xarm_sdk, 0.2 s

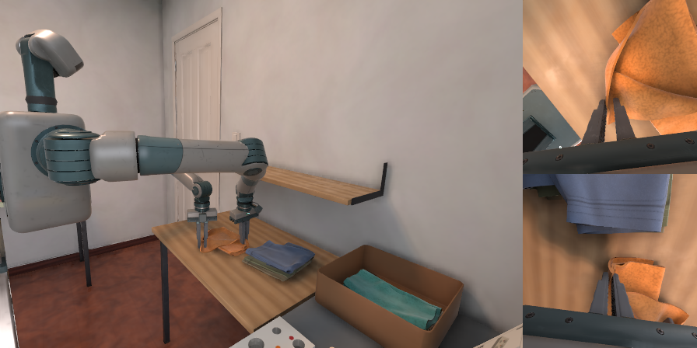R 710 -132 39, 12 11 -99, -98 14 -10, 7. L 564 -10 21, -1 -2 -100, 86 -51 0, 15. Base. Camera -67 -921 564, 73 66 -19, 67 -74 4
right.set_servo_cartesian([709.6, -132.4, 38.7, -174.0, 7.0, -97.4])
right.set_gripper_position(46)
left.set_servo_cartesian([563.9, -10.1, 20.9, 180.0, 1.3, 59.5])
left.set_gripper_position(102)
base.move(0.0, 0.0, 0.0)

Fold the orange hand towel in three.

right.set_servo_cartesian([709.9, -132.4, 38.6, -173.8, 7.0, -97.3])
right.set_gripper_position(40)
left.set_servo_cartesian([559.6, -18.5, 20.8, 180.1, 1.3, 62.5])
left.set_gripper_position(98)
base.move(-0.1, -0.1, 0.0)
